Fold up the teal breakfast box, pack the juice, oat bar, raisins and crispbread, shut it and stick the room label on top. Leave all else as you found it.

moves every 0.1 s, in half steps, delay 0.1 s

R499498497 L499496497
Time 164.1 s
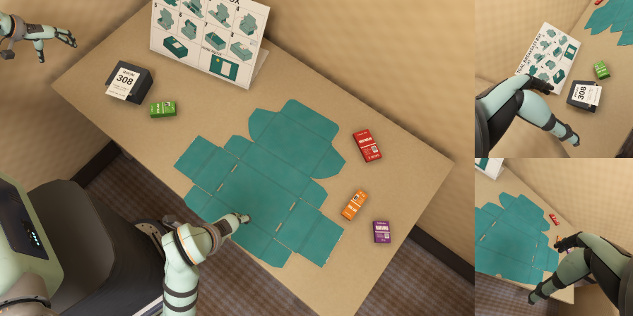C568 R488716289500600500583500556081t513490603i518589604m503590605e455722224 L366710416500600500417500444081t513510603i518411604m503411605e290699369

B501497502
B503489507
B505479514
B508469521
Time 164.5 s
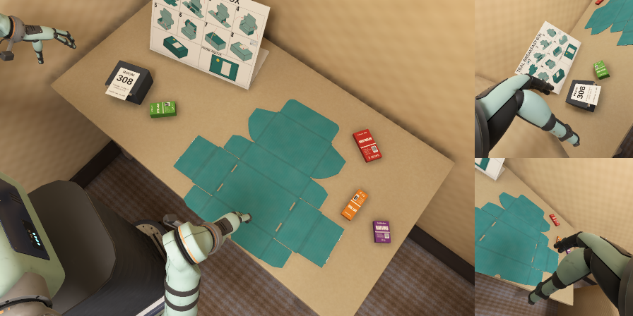C568 R490715289500600499582500557081t513490603i518589604m503590605e457722223 L365711414501600499418500443081t513510603i518411604m503411605e291699367

B511459527
B513451531
B515446535
B517442539
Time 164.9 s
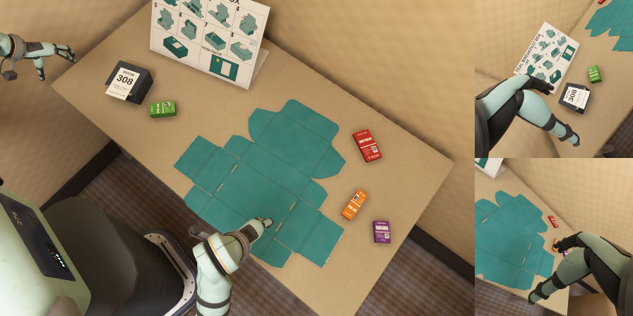C568 R504715285500600500577500564081t513490603i518589604m503590605e474722218 L369710399500600500423500436081t513510603i518411604m503411605e298698349

B518438541
R501498503 B518437542
B518439541
B517442538
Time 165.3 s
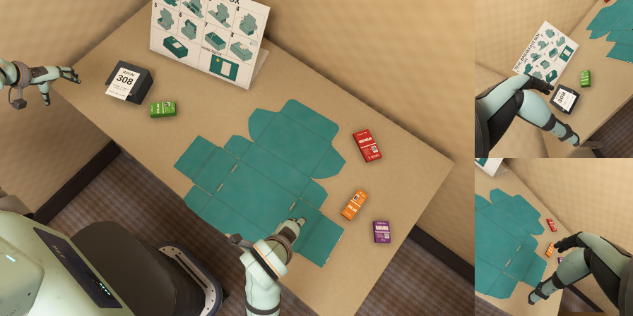C568 R524716285500600500568500573081t513490603i518589604m503590605e503722214 L376710380500600500432500427081t513510603i518411604m503411605e311699321

B515446535
B513453531
B510461526
B508469520
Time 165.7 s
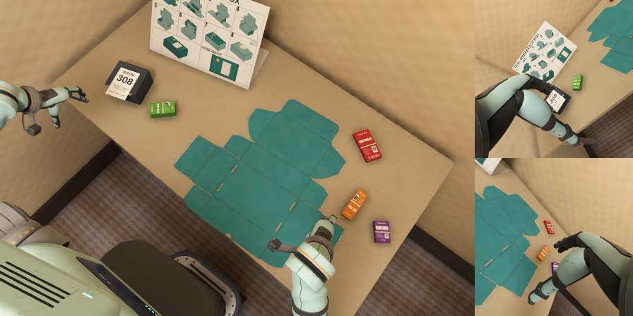C568 R542716285500600500560500580081t513490603i518589604m503590605e528722214 L385710365500600500440500420081t513510603i518411604m503411605e326699299

B505479514
B503490507
hold
hold
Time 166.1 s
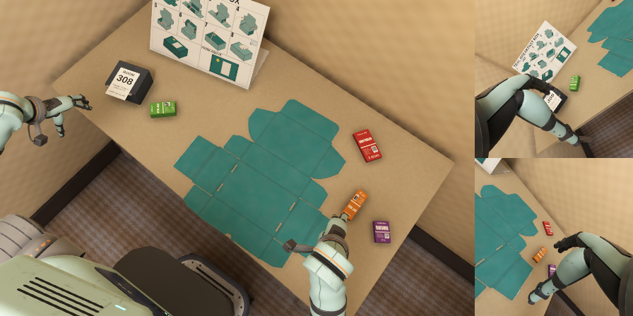C568 R548716286500600500557500582081t513490603i518589604m503590605e539722214 L387710360500600500443500418081t513510603i518411604m503411605e333699290

hold
hold
hold
hold
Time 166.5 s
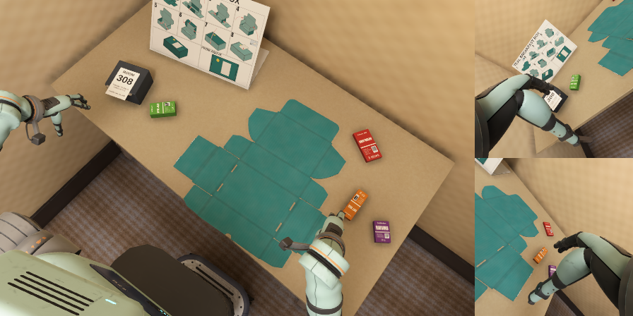C568 R546715287500600500557500582081t513490603i518589604m503590605e539722214 L386711361500600500443500418081t513510603i518411604m503411605e333699290

R501506498e515496492 L502504496e484480496
R498520499e541494480 L498520499e466458492
R498534499e558496473 L498534499e463458493
R501546498e563496471 L501544498500500500500e471472495
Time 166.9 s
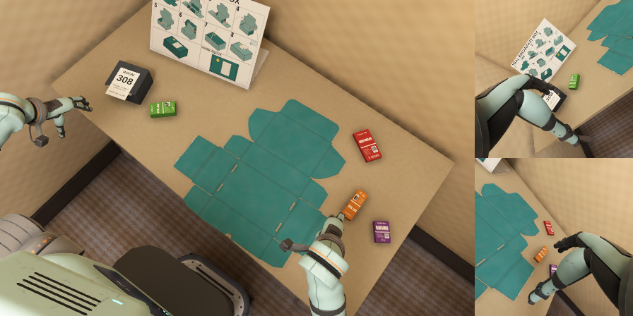C568 R546719287500600500557500582081t513490603i518589604m503590605e543721212 L386714361500600499443499418081t513510603i518411604m503411605e329694289

R504550497e563492473 L503548499e482484496
R504546497e560486478 L503544499e488494496
R501538498e557478484 L501538498e493500496
R501526498e555470492 L499528497e495500497
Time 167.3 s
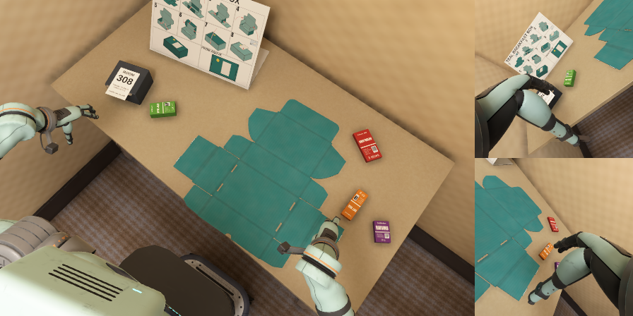C568 R547731287501600499557500582081t513490603i518589604m503590605e556720206 L387725361500600499443499418081t513510603i518411604m503411605e325690289

R499508497e549456495 L499510497e495492497
Re529462496 Le496488498
hold
hold
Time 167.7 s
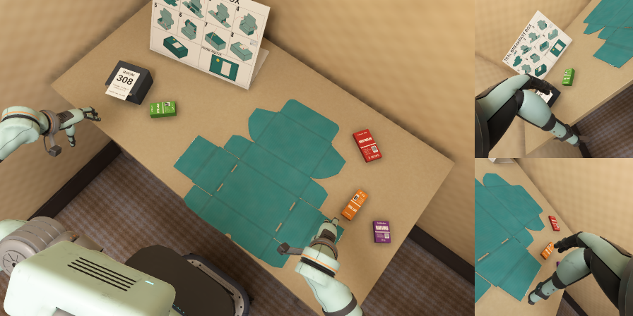C568 R547733287500600500557500582081t513490603i518589604m503590605e566712204 L387728361500600500443500418081t513510603i518411604m503411605e324689288

hold
L499498497
Lm500502500
R501498498 Li498500500m500517498
Li496500500m500540486
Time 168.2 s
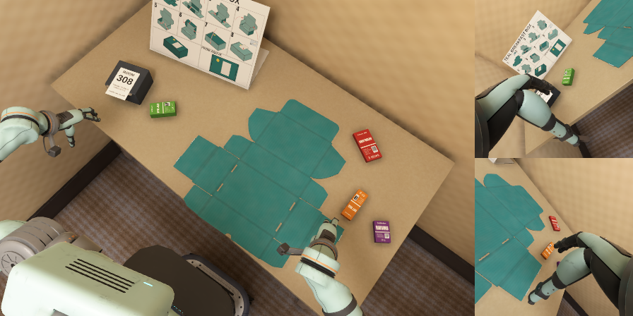C568 R547733287500600500557500582081t513490603i518589604m503590605e566712204 L386728361500600499443499418081t513510603i518411604m503411605e324688288

Li496500500m501547466
Li497500500m502534461
Lm502514472
hold
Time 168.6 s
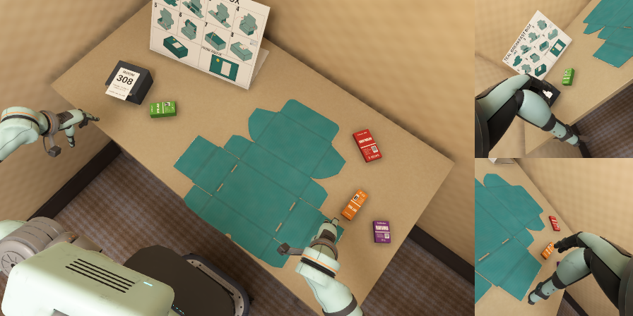C568 R547733287500600500557500582081t513490603i518589604m503590605e566712204 L386728361500600499443499418062t513510603i514411604m504460575e324688288

Lm500501496
hold
Rm500498500 Lm500500499
Ri498500500m500483498
Ri496500500m500460486
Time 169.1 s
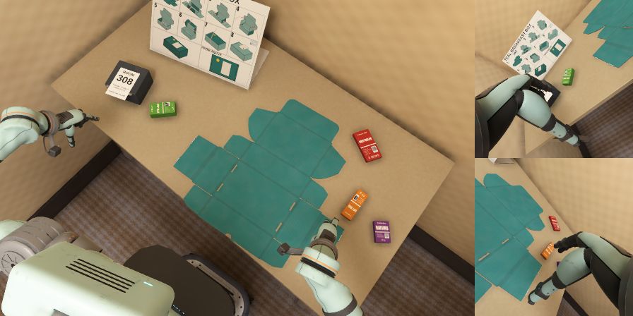C568 R547733287500600500557500582081t513490603i518589604m503589605e566712204 L386728361500600499443499418061t513511603i513411604m505464563e324688288

Ri496500500m501452466
Ri497500500m502466461
Rm502486471
hold
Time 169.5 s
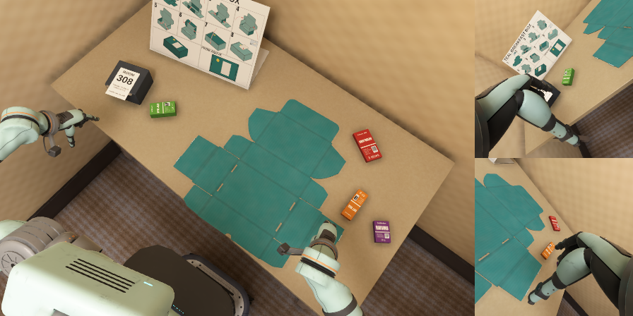C568 R547733287500600500557500582062t513490603i514589604m504539575e566712204 L386728361500600499443499418061t513511603i513411604m505463562e324688288

hold
R508510520504482500500t500501500i500499500m500500499 L550512507503516495500t500499500i500501500
R519524543509464500500t500506501i500494501 L601526517504532491500t500494501i500506501
R525530553512458499500t500509499i500489497 L619530521504536491500t500491499i500511497
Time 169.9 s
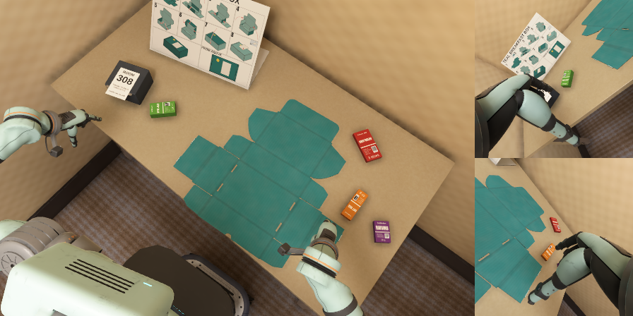C568 R547734289500600501552499585060t513490603i513588604m506537562e565714204 L391729361502600500439501421060t513510603i513412604m505463562e324689292

R524530554513458500500t500512494i500485489 L619530521504538491500t500488494i500515489
R523528552513458500500t500513488i500487487 L617528520504538491500t500487488i500513487e548516593
R520528550513458500500t500511488i500492490 L615528519505536489500t500489488i500508490e559540587
R520528550513458500500t500504493i500497496 L615528519506536487500t500496493e569564577
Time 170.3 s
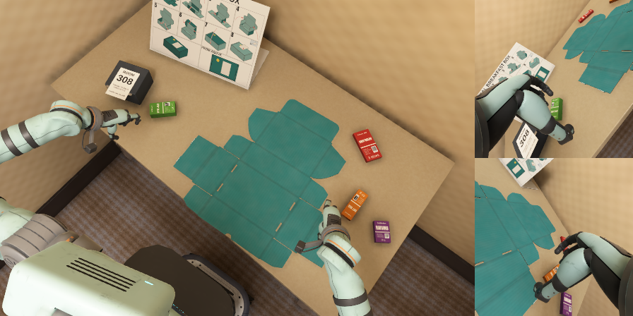C568 R552741301498600508523492597037t513504599i513571595m505537562e562719205 L417737366507600501420507441037t513496599i513429595m505463562e334690313

R522528551513458500500t500503497i500501500 L617528520504538488500t500497497i500499500e580580569
R522528551513458500500t500504499i500496499m500500499 L618528518504538488500t500496499i500504499m500500499
R522530551513458500500t500501499i500499500m499500500 L620530519505538489500t500499499i500501500m499500500
R523530552513458500500t500501500i500497499m499500500 L620530519505538489500t500499500i500503499m499500500
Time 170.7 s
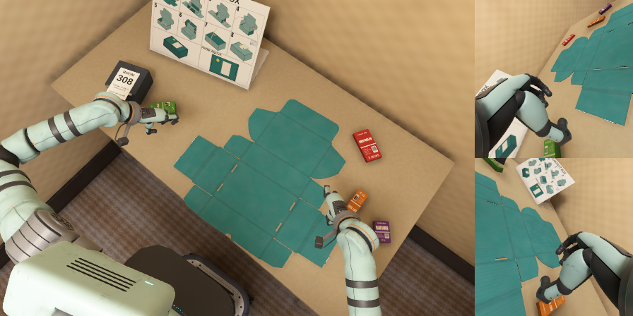C568 R557748313494599516491484598030t513510591i513568592m505537562e561721211 L443744371515599500407514466030t513490591i513432592m505463562e351705329

R523532552513460500500t500500499i500502500m500500501 L621530517505538489500t500500499i500498500m500500501
R521542548512462499500 L618530518505538489500
R517554542512464499500 L615530519505536489500
R509564527507476499500 L609542518507534490500
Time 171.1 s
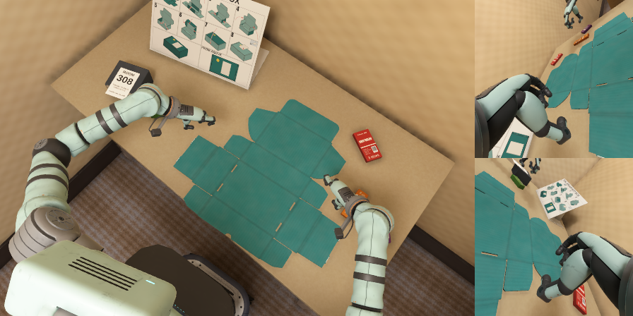C568 R562757325488597522461475589028t513511591i513567591m505537563e558722226 L470752376522598498403522495028t513489591i513433591m505463563e376717338

R502568510504490497500 L598560515506530492500
R500560500 L562578506503518495500
R499552497 L523590498504506497500
R497544496 L504584496
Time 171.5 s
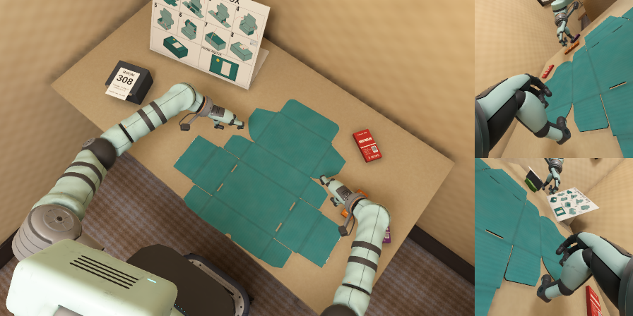C568 R564772329485596524451472583028t513511590i513568591m505537563e552725236 L490765379527596494405528516029t513489590i513432591m505463563e403723339

R497536496 L499566497
R498520499 L499536497
L499512497
R499498497
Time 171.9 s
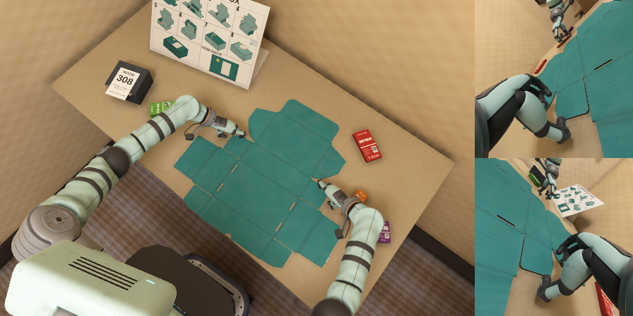C568 R563780329486596524451472583028t513511590i513568591m505537563e549727239 L491780379528596495405528516029t513489590i513432591m505463563e410726335

hold
hold
hold
R499494497 L497494496
R497492496 L497492496
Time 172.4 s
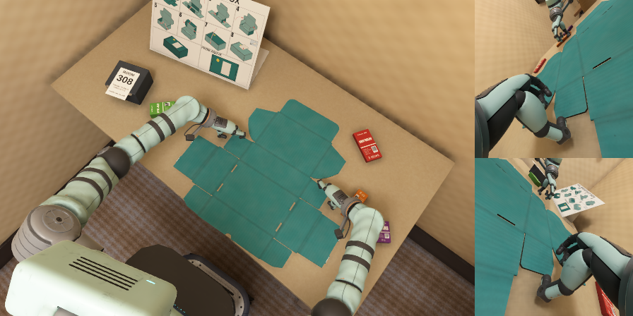C568 R564781329486596524451473583028t513511590i513568591m505537563e549727239 L491780379527596496405528516029t513489590i513432591m505463563e410727335

hold
hold
hold
R498498499 L499498497
R498502499 L498502499
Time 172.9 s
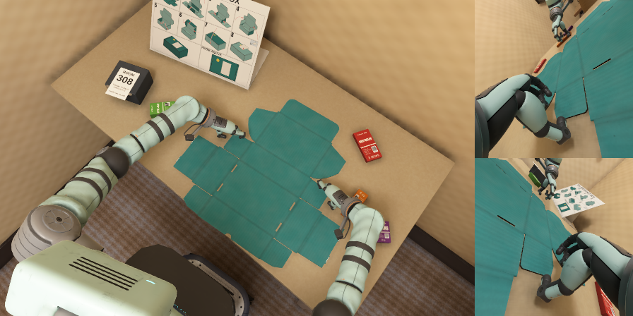C568 R563780329486596524451473583028t513511590i513568591m505537563e549727239 L490780379527596496405528516029t513489590i513432591m505463563e409727335

R499506497 L498506499
R499508497 L499508497
R498508499 L499508497
R498506499 L498506499
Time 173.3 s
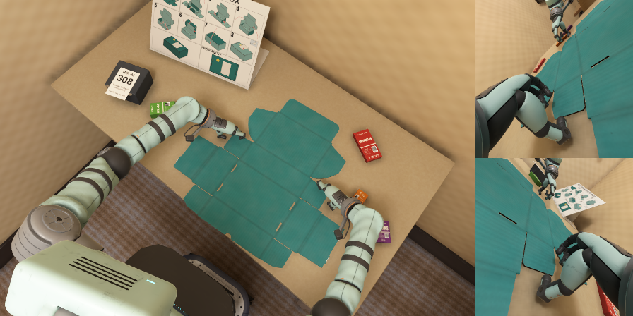C568 R563782329486596524451473583028t513511590i513568591m505537563e548727240 L490782379527596496405528516029t513489590i513432591m505463563e410727335

R497506496 L499506497
R497506496 L499508497
R498496499 L499496497
hold
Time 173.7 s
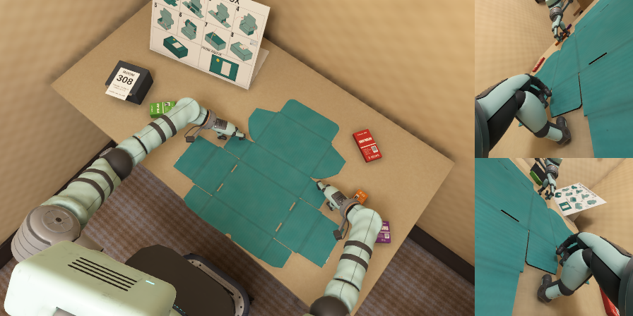C568 R563783329487596524451473583028t512512590i513568591m505537563e547727241 L490783379527596496405528516028t513488590i513432591m505463563e412727335

R500496500
L498496499
hold
hold
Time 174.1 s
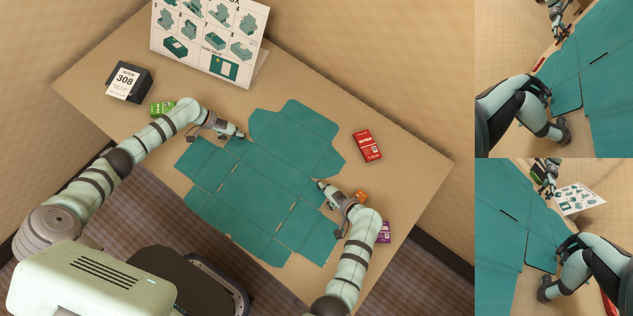C568 R563783329486596524451473583028t513511590i513568591m505537563e548727241 L491783379527596496405527516028t513489590i513432591m505463563e411727335

R494500499 L503500495
R487502503502502501500 L506502492
R484502505 L510502489
R486502506 L512502488
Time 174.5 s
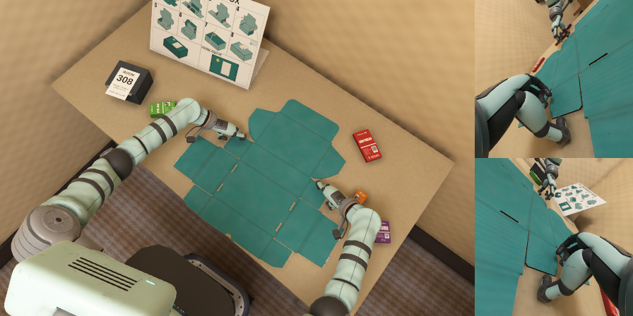C568 R562783329486596524452472583028t513511590i513568591m505537563e547727240 L491783379527596496405528516028t513489590i513432591m505463563e412727335

R489500504 L508500493498502499500
R492498503t501499500 L505496494
R494496504t502500500 L504494496
R493494501 L504492496
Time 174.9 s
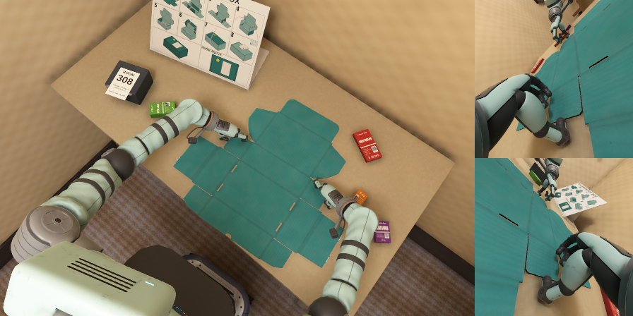C568 R561783330487596524452472583029t512510591i513568591m505537563e547728240 L492783377527596495405527517029t512490591i513432591m505463563e413727334

R493490501 L503490495t502499500
R493486501t502502500 L503486495
R493480501 L504480493
R493478501t503503499 L506476492t503497499
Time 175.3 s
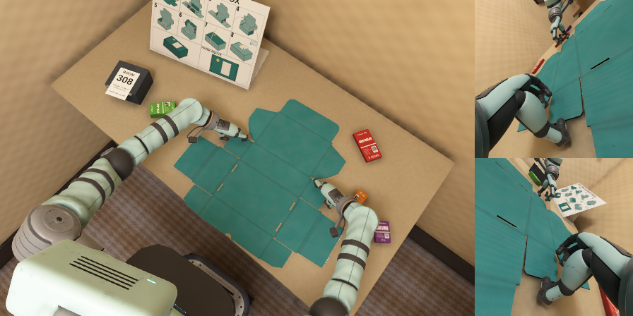C568 R561782330486596524452472583031t512509591i513568591m505537563e547728240 L493782378527596495405528517030t512491591i513432591m505463563e412727335

R491474505 L508474493
R488472505t503504498 L509474491
R483470507t503504498 L512472488t503496498
R481472511 L516472486
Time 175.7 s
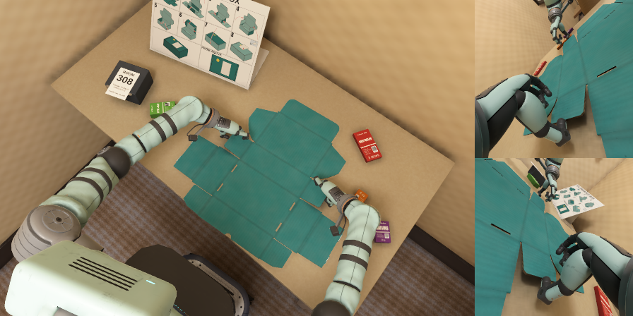C568 R560777331487596524452472583030t512509591i513568591m505537563e549727238 L493777377527596495405527517030t512491591i513432591m505463563e410726336

R479474512t504504499 L519474485
R477478515 L521478484t504497499
R474482516t504502499 L525482481
R471484517 L528484480498498499500
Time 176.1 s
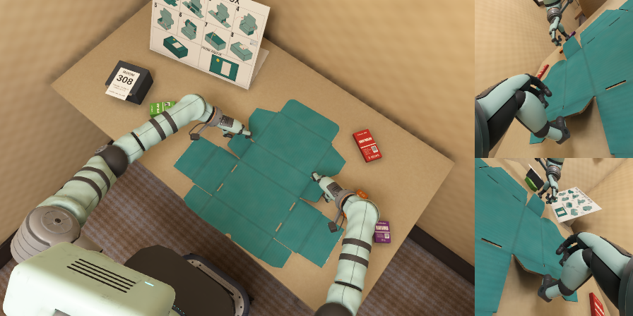C568 R557771333487596524452473583027t513513590i513568591m505537563e550726237 L496771375527596495405527517027t513488590i513432591m505463563e409725337

R466492523503506504500t503500500 L534492477499494497500t503500500
R461500530504512504500t503498500 L540500473500488496500t503502500
R458512531504516504500t502497501 L544512470498484495500t502503501
R457522532505518503500t502495501 L546522471499482493500t502505501
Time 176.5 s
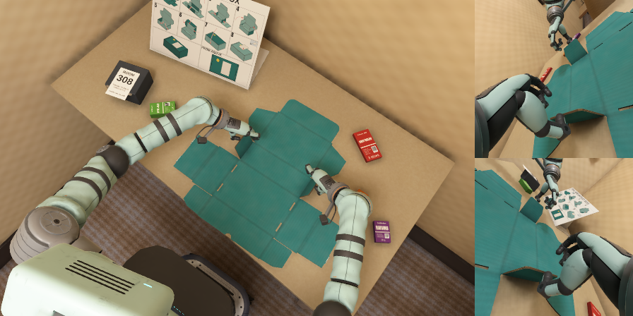C568 R551766337487596526456471585024t514516589i513568591m505537563e549726239 L503766371528596497405528513024t514485589i513432591m505463563e410725336

R460528531505518503500t501493502 L544528475499482493500t501507502
R466516532509518504500t499493501 L545516477499482488500t500507501
R466508523510516503500 L535508475501484489500t499504500
R463512515508514502500t498498500 L527512473504486493500
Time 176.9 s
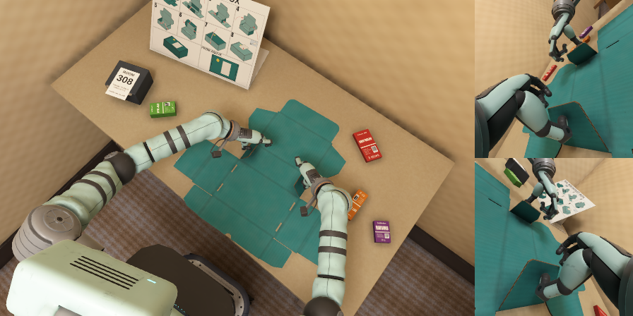C568 R543771345488594531468467589029t516511591i513568591m505537563e544731240 L513771366533594499406533499029t515490591i513432591m505463563e413730332

R471518513506512501500 L522518478503488495500t499501500
R479522512504510500500t499500500 L519524485500490496500t499500500
R487524509503508499500 L513524491499492497500t499500500
R493520505502506501500t499501500 L510518494501494498500t499499499
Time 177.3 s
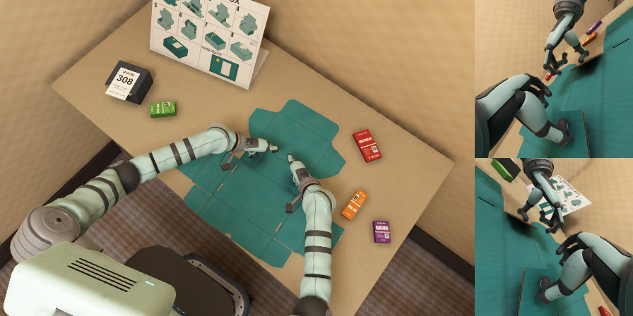C568 R537775349490593536477463590031t513509591i513568591m505537563e538734241 L518775361537593503408537491031t514491591i513432591m505463563e416733327

R501494498 L498494499
R510468489500496500500t499501499 L487468505502504501500t499498499
R521450479498490499500t500501499 L473450514501510503500
R531440473496488498500 L463440520498512504500
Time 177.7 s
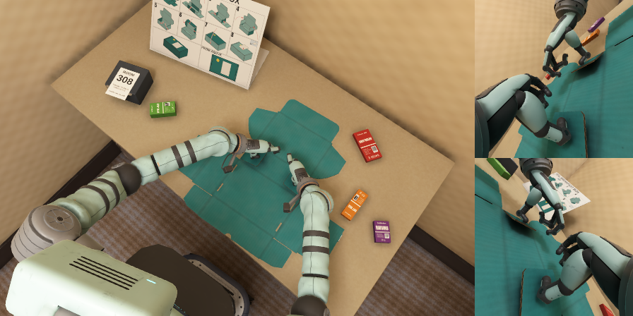C568 R537775349490593536478462590030t512510591i513568591m505537563e538735241 L518775362537593504408537490029t513490591i513432591m505463563e416734327

R535438470496488498500 L460438523498514504500
R533444465496486498500 L455444518500514504500
R515468434494484499500 L432466489500516504500t501500500
R495492397494482499500 L405492457499518506500
